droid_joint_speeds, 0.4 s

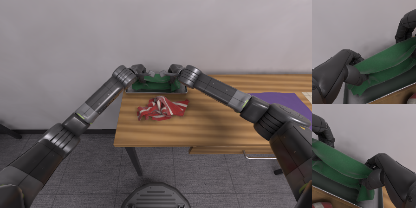R joints 62 27 -70 83 23 -51 67, 642 -73 874, 27 22 -94, 96 1 28, 13, tips 15 35 124, 21 63 126, 4 63 125, -12 64 121, -28 58 109. L joints 48 17 -46 82 15 -57 48, 644 63 873, 27 -22 -94, -96 0 -28, 15, tips 16 -38 122, 21 -69 125, 5 -68 127, -12 -70 121, -28 -104 102. Torso joints 295. Base. Head 0 50. Camera 87 0 1379, 61 0 -79, 0 -100 0

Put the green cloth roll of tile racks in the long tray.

[0.01, -0.01, 0.01, -0.01, -0.01, 0.01, -0.01, 1.00, 0.001, 0.012, -0.003, 0.001, -0.007, -0.003, 0.000, -0.002, -0.001, 0.000, 0.000, 0.000, 0.000, 0.000, 0.000, 0.02, 0.00, 0.00, 0.00, 0.00, 0.00, -0.01, 1.00, 0.000, 0.000, 0.000, 0.000, 0.000, 0.000, 0.000, 0.000, 0.000, 0.000, 0.000, 0.000, 0.000, 0.000, 0.000, 0.000, 0.000, 0.000, 0.000, 0.00, 0.00]
